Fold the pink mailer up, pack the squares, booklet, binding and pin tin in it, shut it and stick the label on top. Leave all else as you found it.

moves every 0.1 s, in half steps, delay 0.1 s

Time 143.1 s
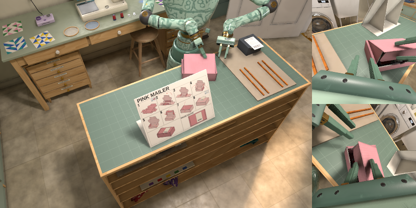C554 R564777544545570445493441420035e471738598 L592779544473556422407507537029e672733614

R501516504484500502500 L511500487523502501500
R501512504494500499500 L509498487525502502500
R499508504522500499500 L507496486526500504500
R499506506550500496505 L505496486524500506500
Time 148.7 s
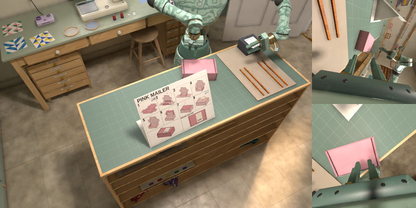C554 R541766537499599485400500509022e487700590 L632766548412542481458409491040e695731629

R436498493500508500500 B489513518
R436498493500506500500 B489514518
R436500491500506500500 B490514518
R440500492500508500500 B490513517
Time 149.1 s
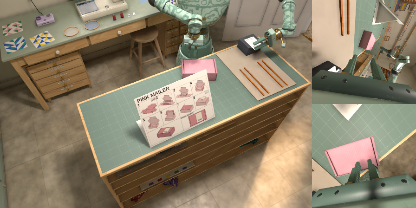C554 R542766538499599484400500509022e488700592 L645766556413542476459409489040e703731640

R440500492500508500500 B490513517
R440498492500506500500 B490512516
R442498492500506500500 B490512515
R445498493500506500500 B491512515
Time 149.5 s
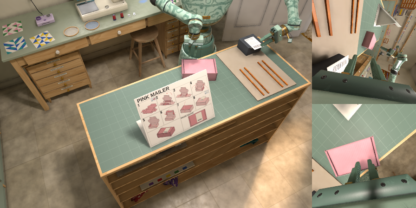C554 R541766538499599485400500509022e490701595 L656766563414542472460409487040e710731650

R449500494500506502500 B491511514
R453500493500506502500 B492510514
R455500493500506500500e478494510 B492509513
R457498494 B493509511
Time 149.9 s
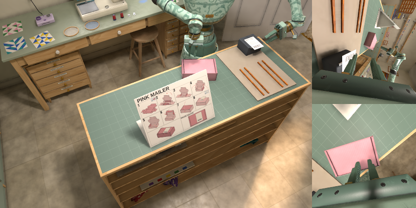C554 R542766538498599485400500509022e493700597 L666766570415542468460409486040e716731659

R462498495500504500500 B494508510
R468498497500504500500 B495507509
R472500496500504500500 B495506508
R477500497 B496505507
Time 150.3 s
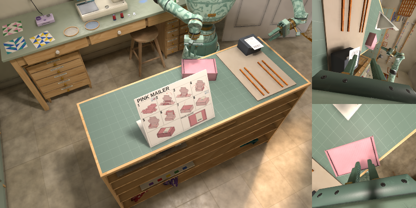C554 R542766538499599485400500509022e494700599 L672766575416542466460409485040e720731665

R481500498500502500500 B497504506
R485500498 B498503504
R491500498 B498502502
hold
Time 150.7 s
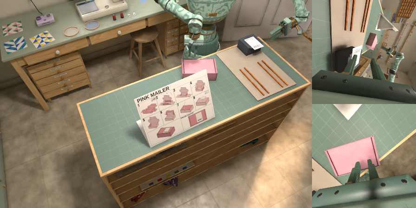C554 R542766538499599485400500509022e495701599 L675766577417542465461409484040e722731668

R499498502
hold
hold
hold
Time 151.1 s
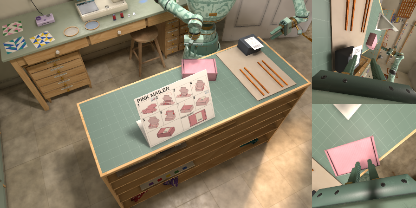C554 R542766538499599485400500509022e495700599 L675766577417542465461409484040e722731668

L495522495497504511500e479544491
L489544488491506523500e454588480
L480558486489504530500e436606481
L472556488487502532500e425600481
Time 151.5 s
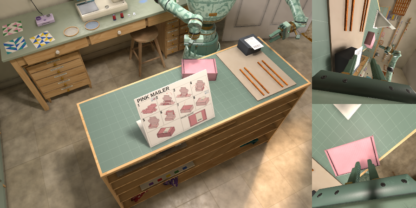C554 R542766538499599485400500509022e495700599 L673773575411529466473404490040e713745665

L462546489487500532500e421588478
L457534486490500527494e424570477
L462518487492500518500e444548481
L470508489497500511500e464528488
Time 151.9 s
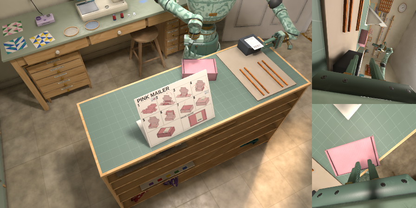C554 R542766538499599485400500509022e495701599 L665781572407508465492400498034e698761660

L484502496e482512494
hold
hold
L500498500500500500466
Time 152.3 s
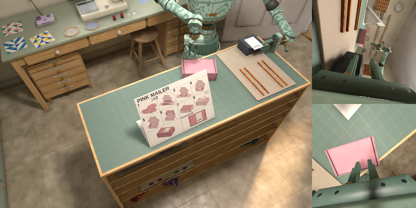C554 R542766538499599485400500509022e495700599 L663782572407506465494400498034e696762660

hold
hold
hold
hold
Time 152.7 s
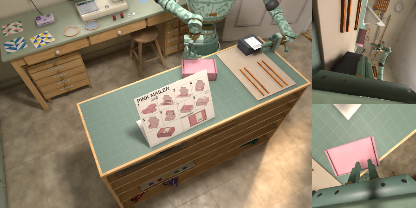C554 R542766538499599485400500509022e495700599 L663781572407506465494400498000e696762659

hold
L500494500
L500486502e497504505
L500476502e494508508
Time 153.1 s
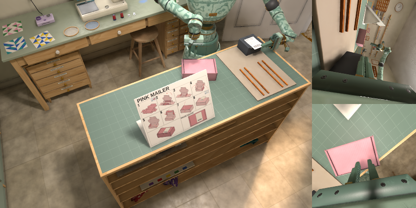C554 R542766538499599485400500509022e495700599 L663780572407506465494400498000e696762660

L500468502
L499456504
L498446507
L497442505
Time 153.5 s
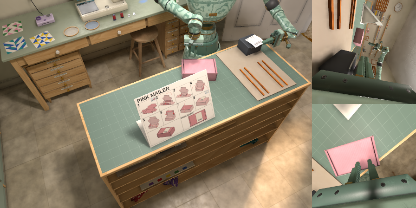C554 R542766538499599485400500509022e495701599 L662771572407506465494400498000e698762662

L499446502
L500466502
hold
hold
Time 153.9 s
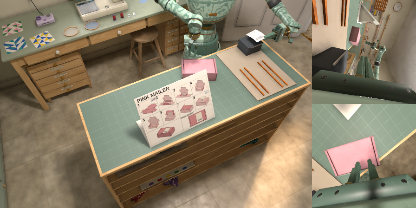C554 R542766538499599485400500509022e495701599 L662764573407506465494400498000e700760664

hold
R500498500502470501500 L500488500
R501498498505440503500 L500474500
R501498496505428505500 L500466500
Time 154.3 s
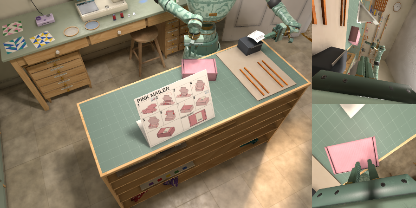C554 R542766538501599486401499487022e495702599 L662762573407506465494400498000e701759664

R501500498505426505500 L500464502
R501500498505426505500 L500466502
R501498498505428503500 L500470502
R501498498505428505500 L500478500
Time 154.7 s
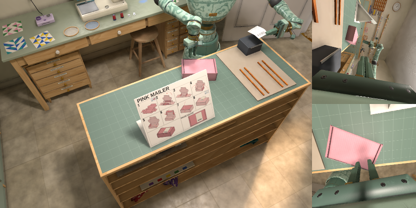C554 R542766537504600491422497438022e496705599 L662755573407506465494400498000e703757664

R501498496505426505500 L500484500
R501498498507426504500
R501498498505426505500
R501498498505428505500
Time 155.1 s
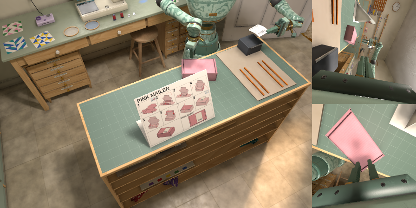C554 R542765536504600497465498406022e500707597 L662753573407506465494400498000e704756664

R501500498505432503500
R500498498502456501500
hold
R500498500
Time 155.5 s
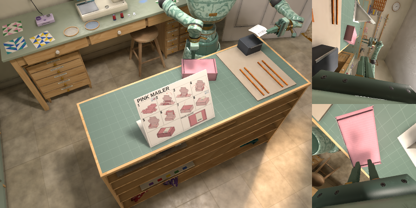C554 R542765536503600500497500400022e503709597 L662753573407506465495400498000e704756664

hold
hold
L498498499
L492496494500498500500
L486496487500496500500
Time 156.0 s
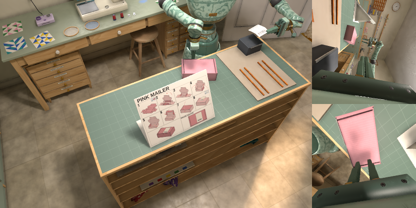C554 R543765535502600500497500400022e503709596 L662753572407506465495400498000e704757663

L478496479500494500500e498498492
L470494470500492500500e501494487
L467492465500488500500e501494485
L459492459498486500500e497496480
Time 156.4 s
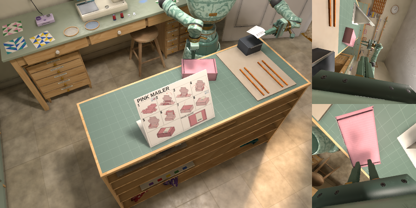C554 R542765535502600500497500400022e503709596 L657752567408506460495400498000e703756660

L453492452500486500500e498494476
L448490447500484500500e499490469
L443490444500482500500e498486467
L439490445500480500500e499484463
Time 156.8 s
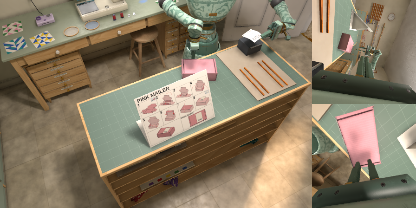C554 R542765535502600500497500400022e503709596 L647750556413505451495400498000e703754654

L437492445500478500500e498480459
L437496445500478500500e499474455
L438496449500478500500e500466451
L442498457500478498500e502462450
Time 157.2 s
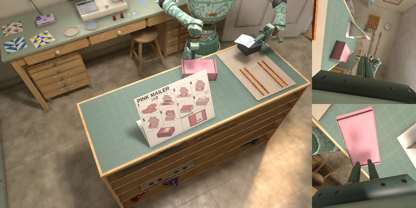C554 R542765535502600500497500400022e503709596 L634749544422505438496400497000e702749644

L448496463500480500500e500458451
L451498469500482500500e498454449
L449500469500480500500e488452443
L439502468500476500500e473462439
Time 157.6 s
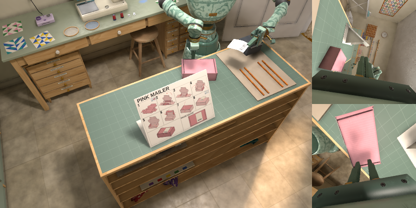C554 R542765535502600500497500400022e503709596 L622749536431505428497400497000e701740633

L426504469500470500500e450486440
L417510473500466498500e426520450
L414512484501464498500e407550467
L419514497502464500500e401560481
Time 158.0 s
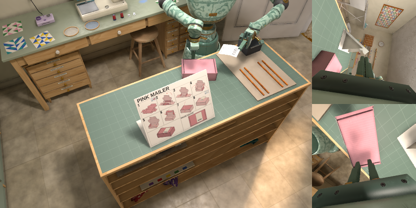C554 R542765535502600500497500400022e503709596 L607750529448504414497400497000e686743623

L432516508502466500500e408550488
L447514517500468500500e425528488
L461514524500472500500e441512488
L471510526500476500500e455500486
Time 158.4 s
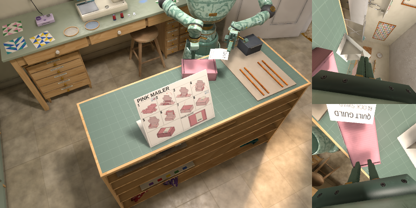C554 R542765535502600500497500400022e503709596 L593754531470505405498400495000e670750620

L481510523500480502500e465494484
L487510522500484502500e473492484
L493510520500486500500e478490487
L494506518500488500500e481492490
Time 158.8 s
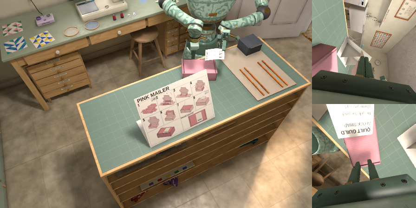C554 R542765535502600500497500400022e503709596 L589756536483505402499400495000e664748617

L498504515500490500500e485492491
L499504513500492500500e490494494
L499502506e493496496
hold
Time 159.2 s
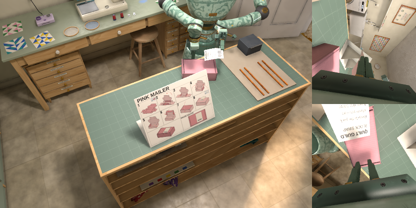C554 R542765535502600500497500400022e503709597 L589757539490505401500400495000e662747615

hold
L488514503
L474532504
L454544505
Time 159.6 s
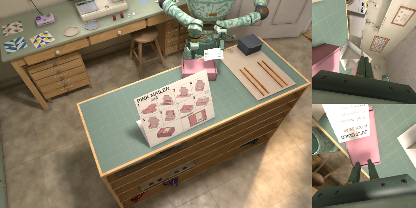C554 R543765535502600500497500400022e503709596 L587760539490505401500400495000e659749616

L441546504
L439538505
L448528507e444504506
L466516504
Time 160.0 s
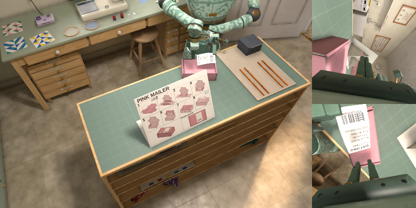C554 R542765535502600500497500400022e503709596 L575769539490505401499400495000e646752617

L480508503
L492504502
hold
L500500500
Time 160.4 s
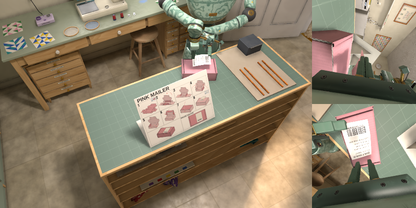C554 R542765535502600500497500400022e503709597 L571771539490505401499400495000e643752618

hold
hold
R507524502500500500503 L498518499
R513548503500500500506 L493534496
R515560502 L493540498
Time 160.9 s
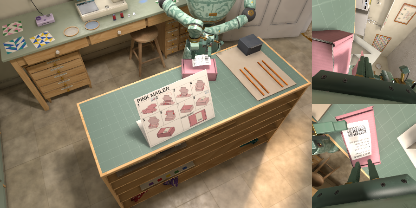C554 R543769536502600500497500400028e504711596 L571773539490505401499400495000e641753619

R513556501500498500500e517524496 L498532499
R509552502e516520496 L500524502
R504548501 L500518502
R500540502
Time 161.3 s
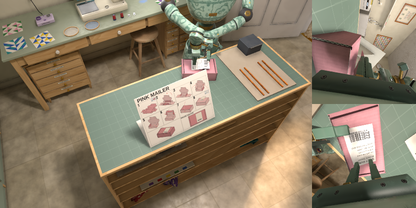C554 R546781536502600501498501400028e507717596 L570780538490505401500400495000e638754621

R500532502
R500518500
R500508502
R500508502
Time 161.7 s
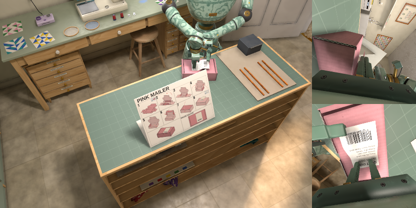C554 R546786536502600500498500400027e508719597 L570781539490505401499400495000e638754621

hold
hold
L502496500500500500510
L504492501500500500512
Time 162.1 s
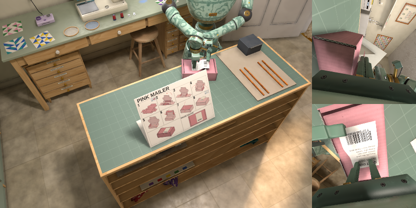C554 R546786536502600500498500400027e508719597 L570781539490505401499400495001e638754621

L511492503
L523494503500498500503
L540494505e544500493
L552492510500500500509e560498493
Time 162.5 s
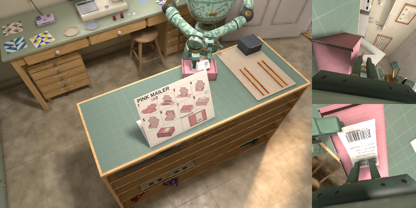C554 R546786536502600499498499400028e508719597 L574779539491505401499400495015e644754620

L561484514506500501500e577496494
L566472517512500499521e583490496
L568456518516500498500e587480493
L568442516516500498530e584470492
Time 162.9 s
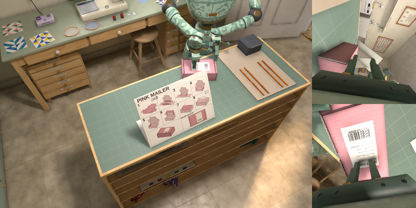C554 R546786536502600499498500400027e508719597 L587775543490512401499401489045e661752619

L560434516518500498500e574462490
L550430512518500498536e561456487
L539438509516498498500
L528450505514498499500
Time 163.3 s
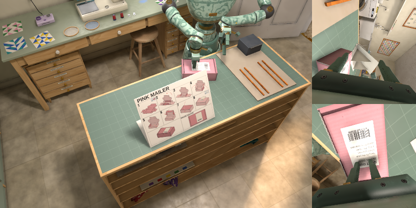C554 R546786536502600499498500400028e508719597 L599761547490524403498403476110e675744617

L515470502
L504488499504500499500
hold
hold
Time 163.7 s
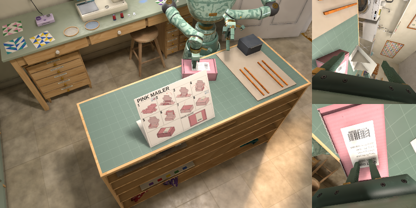C554 R546786536502600499498499400028e508719597 L601756547491530405497405470110e677741616

hold
hold
hold
L500502498
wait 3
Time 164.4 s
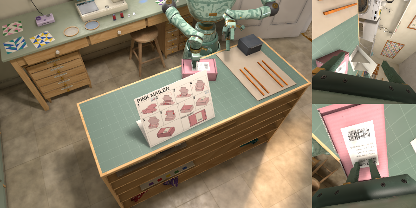C554 R546786536502600499498500400028e508719597 L601756547491530405497405470110e676741616

R502492501
R506480501
R525480500
R544490502
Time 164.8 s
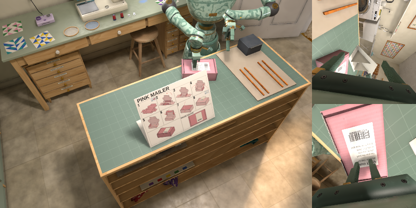C554 R548784536502600500498500400028e509718596 L601756547491530405497405470110e676741616

R535510502
R516524500
R502522500
R500506500
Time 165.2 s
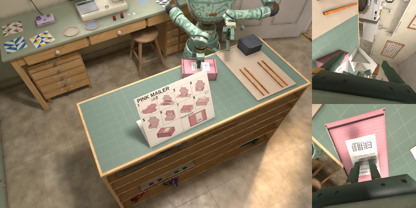C554 R553786536502600500498500400027e513719595 L601756547491530405497405470110e676741616

R500492502
R506480501
R527480500
R544492502
